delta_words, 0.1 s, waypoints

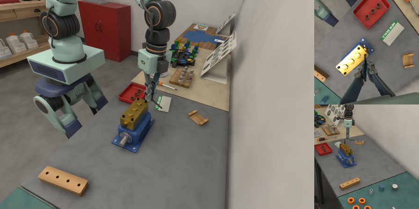R 9 362 476, -3 100 1, 76 2 65, 3. Base. Camera 541, 7 64 76, 99 -10 0

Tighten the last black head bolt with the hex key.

R left 14 down 5 near 4 cw 34 close 3 B500500501
